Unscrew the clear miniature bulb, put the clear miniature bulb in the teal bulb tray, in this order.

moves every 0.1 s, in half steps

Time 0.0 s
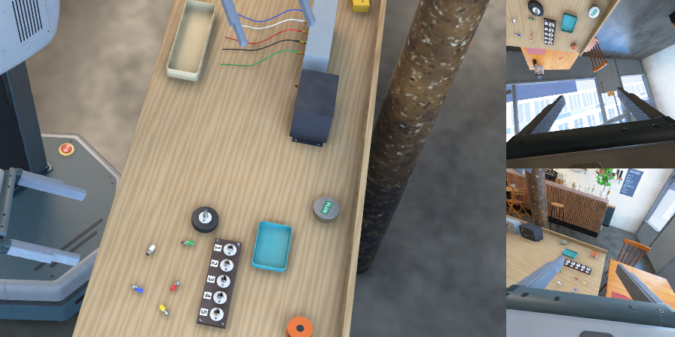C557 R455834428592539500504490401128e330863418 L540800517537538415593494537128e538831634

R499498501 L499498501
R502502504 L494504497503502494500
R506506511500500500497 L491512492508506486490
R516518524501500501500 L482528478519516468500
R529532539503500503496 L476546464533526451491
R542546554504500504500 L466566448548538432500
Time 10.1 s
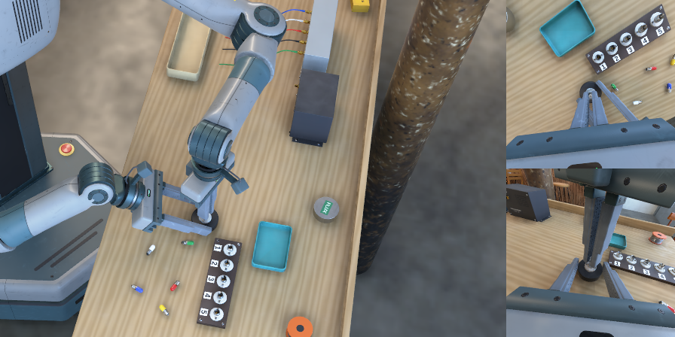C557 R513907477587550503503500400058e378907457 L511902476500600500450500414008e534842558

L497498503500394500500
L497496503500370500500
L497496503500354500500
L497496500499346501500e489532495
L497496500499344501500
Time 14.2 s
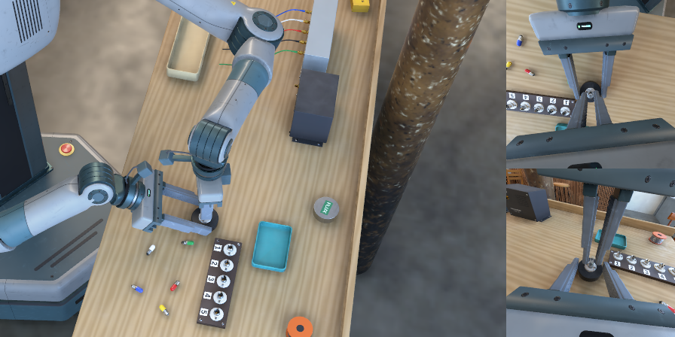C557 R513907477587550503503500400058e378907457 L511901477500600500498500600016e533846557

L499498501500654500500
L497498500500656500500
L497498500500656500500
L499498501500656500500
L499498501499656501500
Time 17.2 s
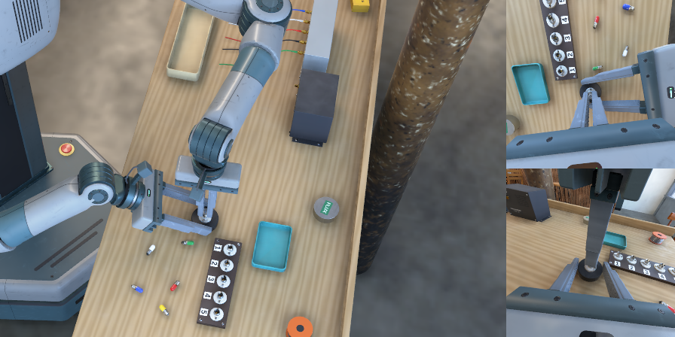C557 R513907477587550503503500400058e378907457 L511901477500600500401500512008e536831558

hold
L499498501500470500500
L499498501500438500500
L499498501500400500500
L499498501500372500500e497506494
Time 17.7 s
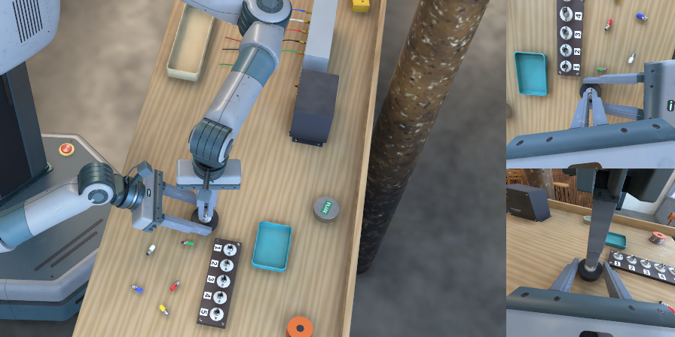C557 R513907477587550503503500400058e378907457 L511901477500600500401500487008e536831558

L499498501500356500500
L499498501500346500500
L499498501500344500500
L499498501501342501500
L499498501501342501500
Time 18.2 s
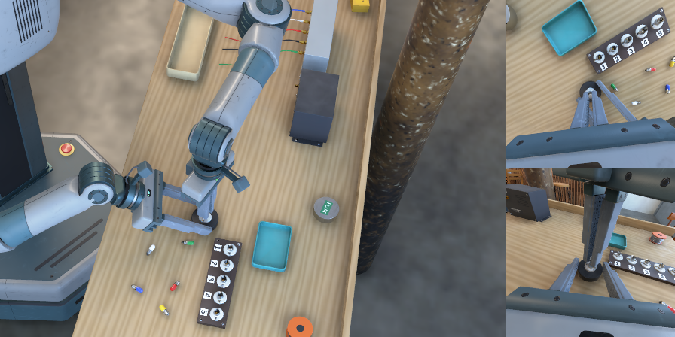C557 R513907477587550503503500400058e378907457 L511901477500600499447500415008e536833558

L499498501500342500500
L499498501500342500500
L499498501500342500500
L499498501500342500500
L499498501500342500500
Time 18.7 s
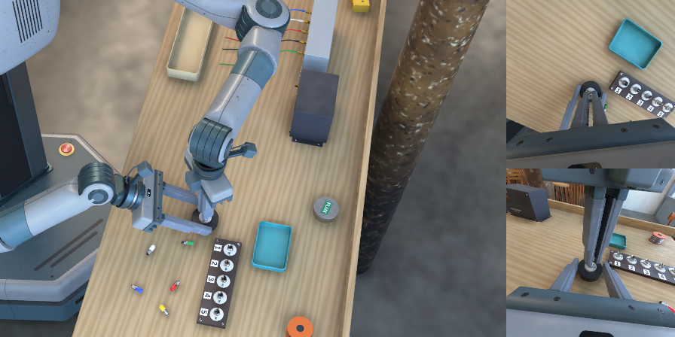C557 R513907477587550503503500400058e378907457 L511901477500600500556500417008e535836558

L499498501500342500500
L499498501500342500500
L499498501500342500500e497510497
L497498503500342500500
L497498503500342500500
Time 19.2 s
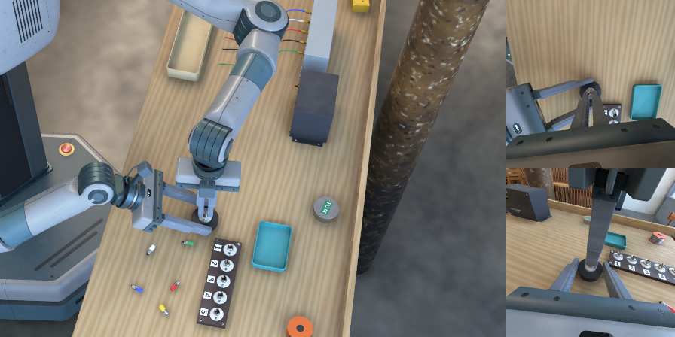C557 R513907477587550503503500400058e378907457 L511901477500600500600500507008e535839558

L497498503500342500500
L497496503500342500500
L497496500500340500500
L497496500500340500500
L497496500500342500500
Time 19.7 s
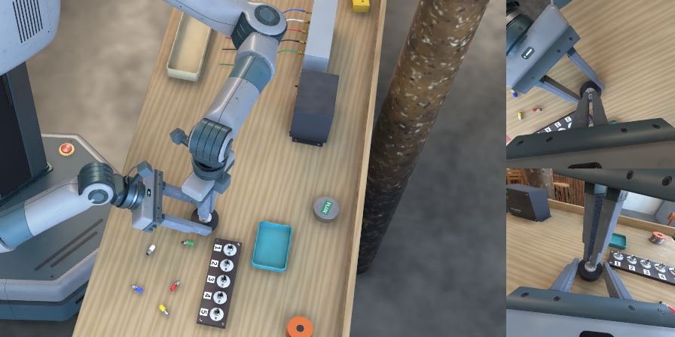C557 R513907477587550503503500400058e378907457 L511901477500600500552500585008e534842558

L497496500500342500500
L497496500500342500500
L499496501500342500500
L499496501500356500500
L499496501500374500500
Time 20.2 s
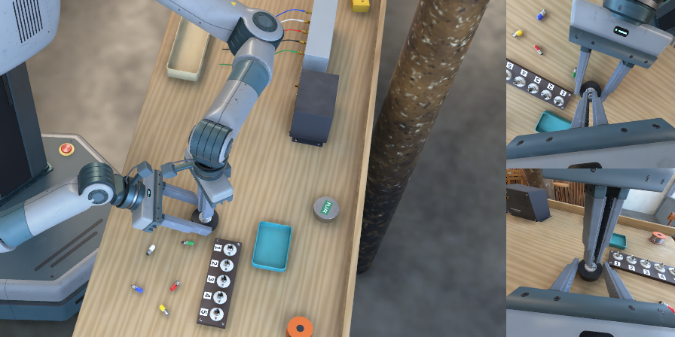C557 R513907477587550503503500400058e378907457 L511901477500600500444500583008e532847557

L499496501500412500500
L499496501500448500500
hold
hold
hold
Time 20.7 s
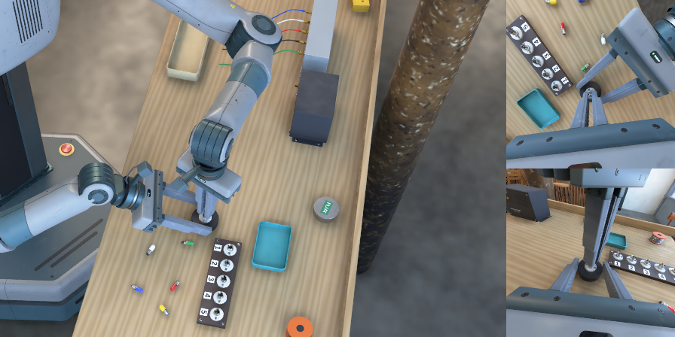C557 R513907477587550503503500400058e378907457 L511901477500600500417500556008e532849557

hold
L499496501500500500510
L497496500500500500508
L496498502500502500500
L496500502500522500500
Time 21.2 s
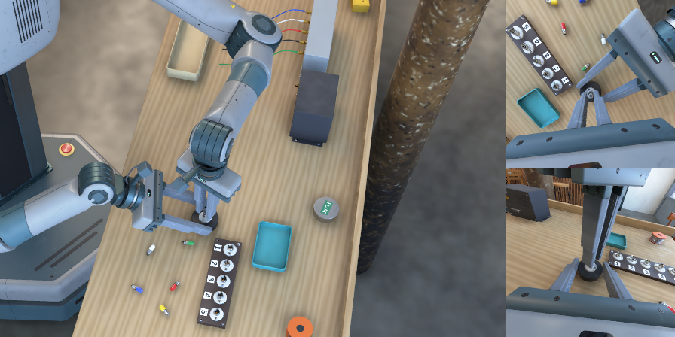C557 R513907477587550503503500400058e378907457 L511900477500600500417500555016e532849557

L497500503499550499500
L499498501499586499500
L499498501500618500500
L499498501500638500500
L499498501500650500500
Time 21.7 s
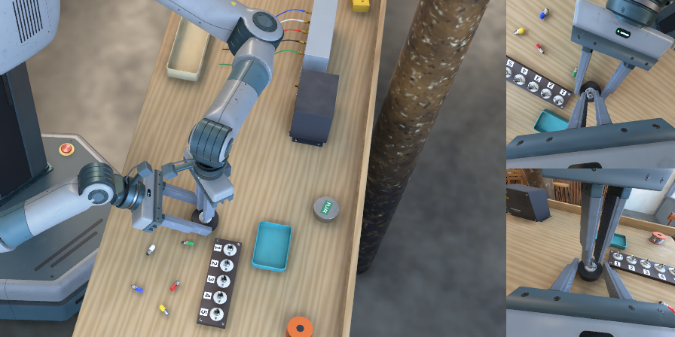C557 R513907477587550503503500400058e378907457 L511901477500600500458500591016e533846558

L499498501500654500500
L497496500500654500500
L497498500500654500500
L499498501499654499500
L499498501500656500500
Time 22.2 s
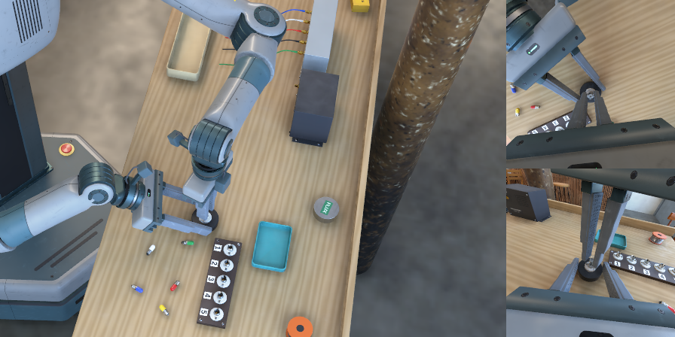C557 R513907477587550503503500400058e378907457 L510901477500600501546500589016e534842558

L499498501499656501500
L499500501500656500500
L499498501500656500500
L499498501500656500500
L499498501500654500500
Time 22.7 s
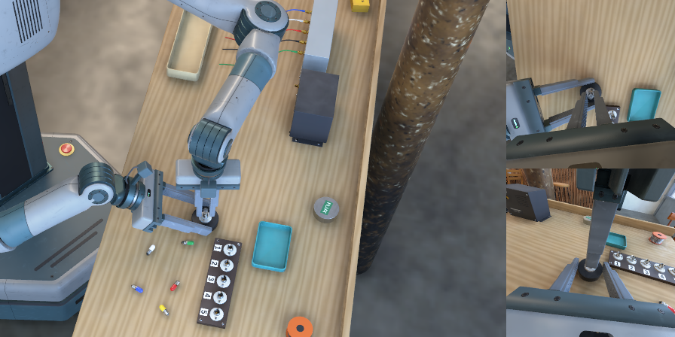C557 R513907477587550503503500400058e378907457 L511901477500600500600500495016e535838558

L499498501500654500500
L497498500500654500500
L497498500500656500500
L499498501500656500500
L499498501500656500500
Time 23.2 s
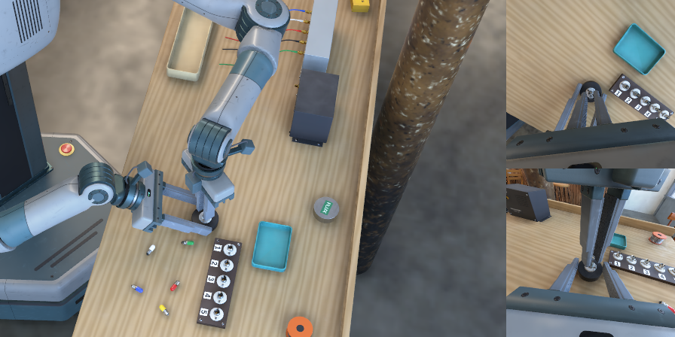C557 R513907477587550503503500400058e378907457 L511901477500600500547500412016e535835558

L499498501500656500500
L499498501500654500500
L499498501500654500500
L497498500500654500500
L497498500500656500500
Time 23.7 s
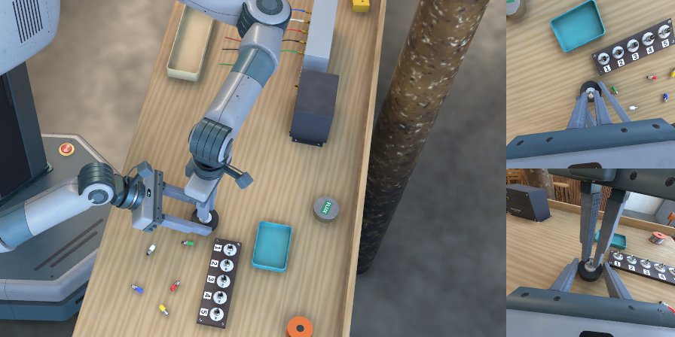C557 R513907477587550503503500400058e378907457 L511901477500600500449500414016e536833558

L497498500500656500500
L499498501500654500500
L499498501500640500500
L499498501500620500500
L499498501500586500500
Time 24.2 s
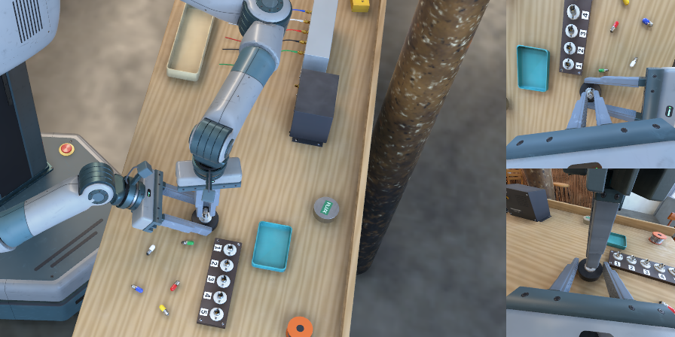C557 R513907477587550503503500400058e378907457 L511901477499600500400499493016e536831558

hold
hold
L497498500499508499484
hold
hold
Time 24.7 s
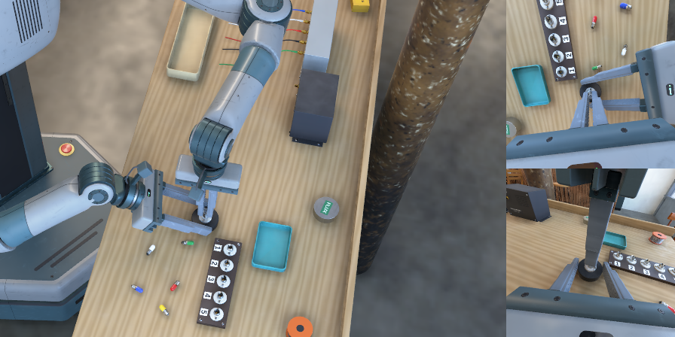C557 R513907477587550503503500400058e378907457 L511901477500600500401500515008e536830558

hold
hold
hold
L497498500500470500500
L497498500500438500500
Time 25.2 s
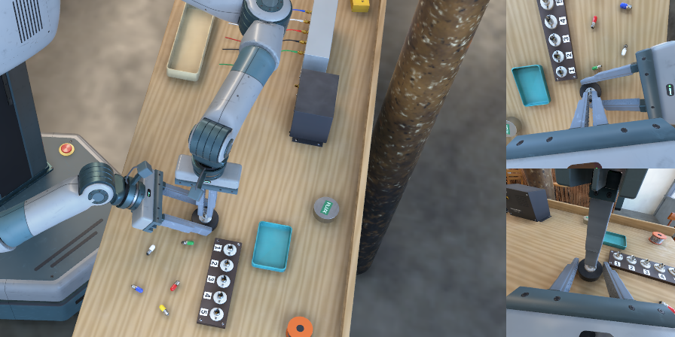C557 R513907477587550503503500400058e378907457 L511901477500600500401500513008e536830558

L497498500500398500500
L499498501500372500500
L499498501500354500500
L499498501500346500500
L499498501500342500500e499506499
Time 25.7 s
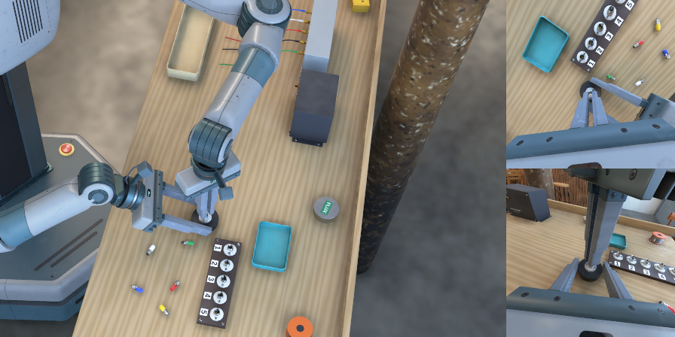C557 R513907477587550503503500400058e378907457 L511901477500600500422500437008e536832558

L499498501500342500500
L499498501500340500500
L499498501500340500500
L499498501500340500500
L499498501500342500500
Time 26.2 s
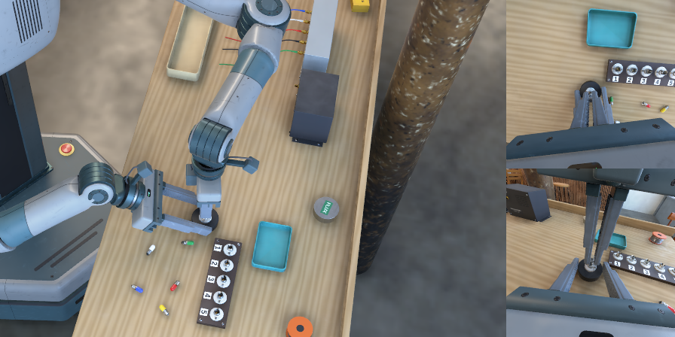C557 R513907477587550503503500400058e378907457 L511901477500600500516500401008e536834558

L499498501500342500500
L499498501500342500500
L497498503500340500500
L497498503500340500500
L497498503500340500500
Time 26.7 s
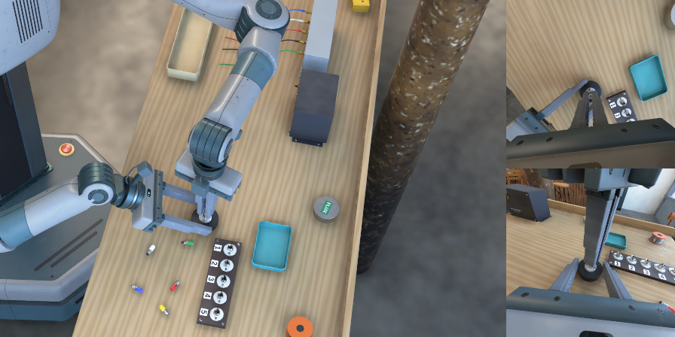C557 R513907477587550503503500400058e378907457 L511901477500600500589500455008e535837558

L497496503500340500500
L499496501500342500500
L499496501500342500500
L497496500500342500500
L497496500500340500500
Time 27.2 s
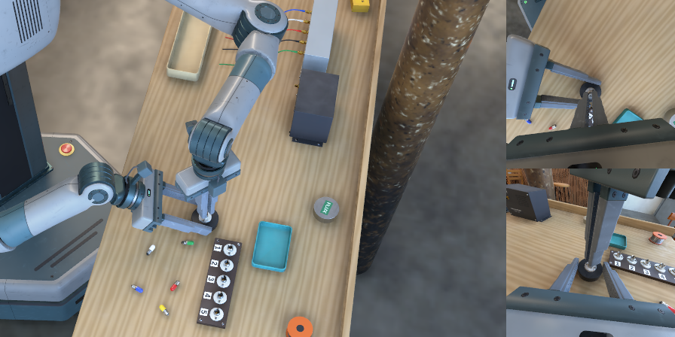C557 R513907477587550503503500400058e378907457 L511901477500600500577500564008e534841558

L497496500500340500500
L497496503500340500500
L497496503500340500500
L497496503500342500500
L497496500500342500500
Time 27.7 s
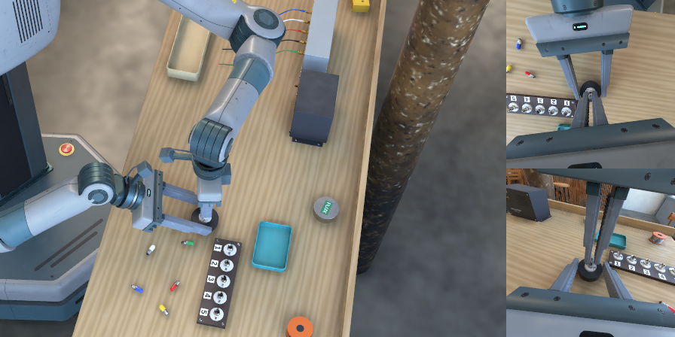C557 R513907477587550503503500400058e378907457 L511901477500600500482500598008e533845558

L497496500500356500500
L497496500500374500500
L499496501500410500500
hold
L499496501500476500500
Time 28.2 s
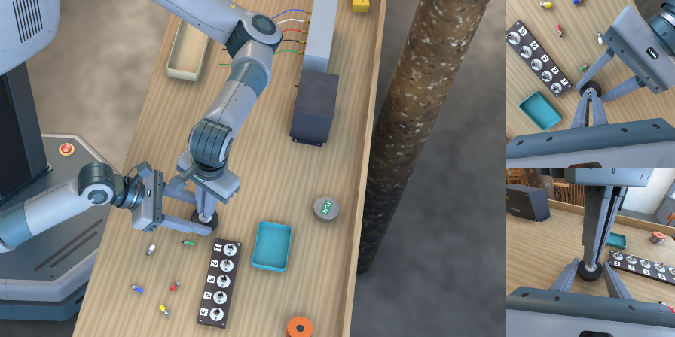C557 R513907476587550503503500400058e378907457 L511901477500600500419500558008e532849557

hold
hold
hold
L497496500500500500510
L497496500500500500508
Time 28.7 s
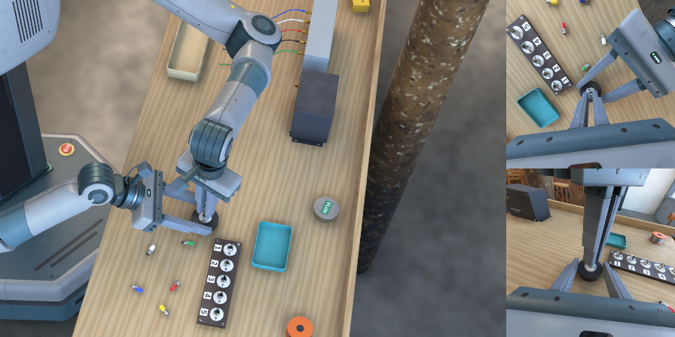C557 R513907477587550503503500400058e378907457 L511900477500600500417500555011e532849557

L499498501500502500500
L499500501500522500500
L499500501500550500500
L499498501500588500500
L497498503500618500500
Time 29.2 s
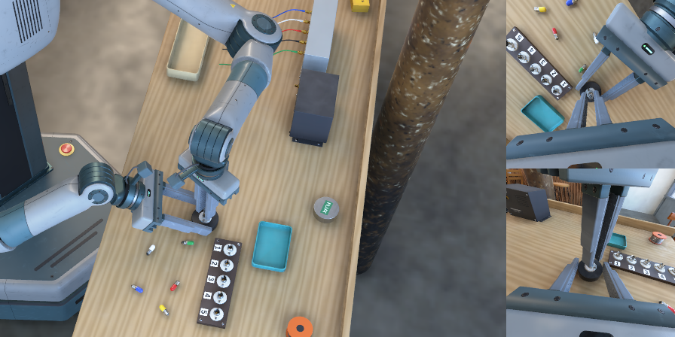C557 R513907477587550503503500400058e378907457 L511900476500600500430500571016e532848557

L497498503500638500500
L499498501499648499500
L499498501499654499500
L499498501500654500500
L497498500500656500500
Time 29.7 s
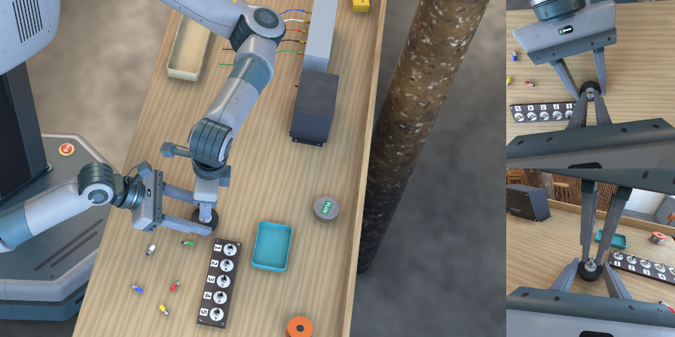C557 R513907477587550503503500400058e378907457 L511900477500600500517500598016e534844558

L497498500500656500500
L499498501500656500500
L499498501500654500500
L499498501500654500500
L499498501500654500500
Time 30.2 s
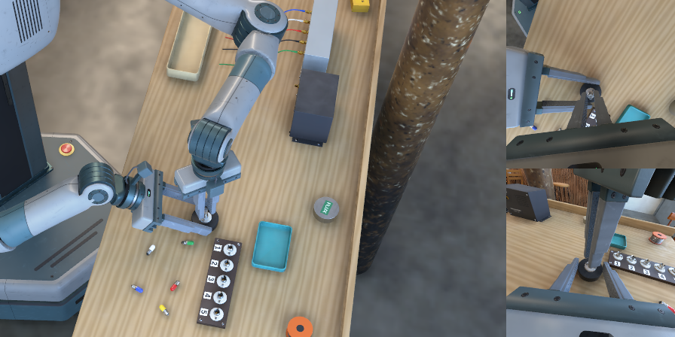C557 R513907477587550503503500400058e378907457 L511901477500600500593500536016e534840558

L499498501500656500500
L499498501500656500500
L499498501500656500500
L499498501500656500500
L499498501500654500500
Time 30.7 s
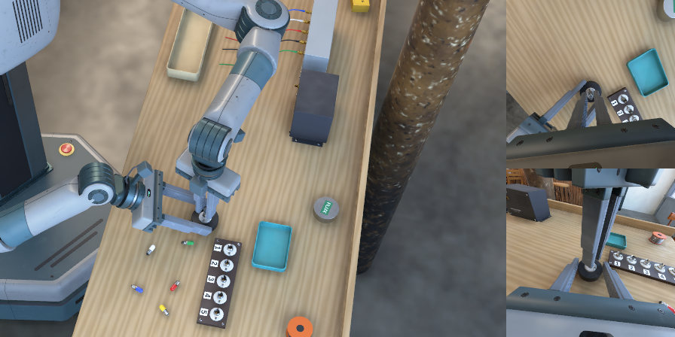C557 R513907477587550503503500400058e378907457 L511901477500600500579500438016e535836558

L499498501500654500500
L497498500500654500500
L497498500500656500500
L497498500500656500500
L499498501500656500500
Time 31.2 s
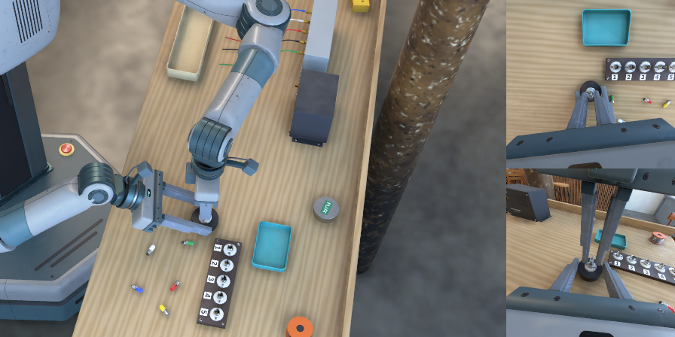C557 R513907477587550503503500400058e378907457 L511901477500600500488500401016e536834558

L499498501500656500500
L499498501500656500500
L499498501501656499500
L499498501501654499500
L497498500500640500500
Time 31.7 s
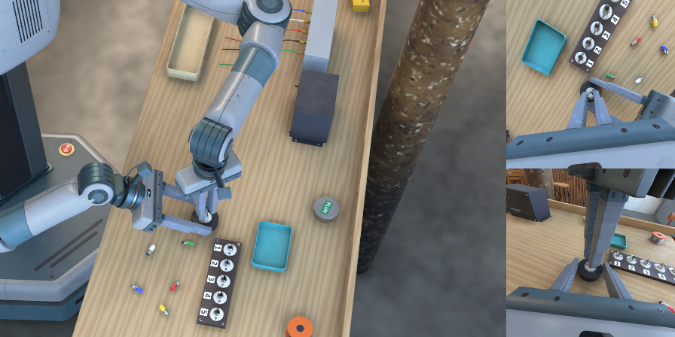C557 R513907477587550503503500400058e378907457 L511901477500600500409500460016e536831558

L497498500500620500500
L499498501500584500500
L499498501
L499498501500522500500
L499498501500508500484
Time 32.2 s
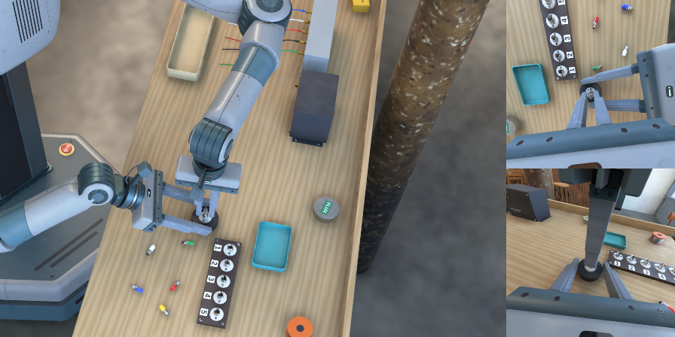C557 R513907477587550503503500400058e378907457 L511901477500600500401500513016e536830558

hold
hold
hold
hold
hold
L497498500500470500500
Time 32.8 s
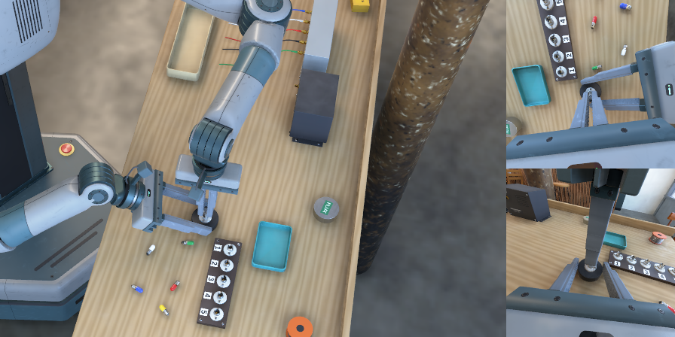C557 R513907477587550503503500400058e378907457 L511901477500600500401500515008e536830558

L497498500500438500500
L497498500500398500500
L499498501500372500500
L499498501500354500500e499506499
L499498501500346500500
